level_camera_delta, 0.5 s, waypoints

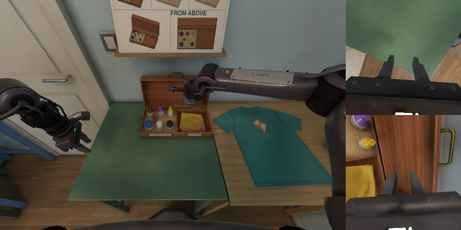R 65 435 541, -10 67 73, 2 -73 68, 28. L -356 486 262, 13 99 5, 35 0 -94, 40. Base. Head 0 48. Camera 1430, 0 75 67, 100 0 0

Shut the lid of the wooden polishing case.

R457420538544508493500 L500500500 B500500500
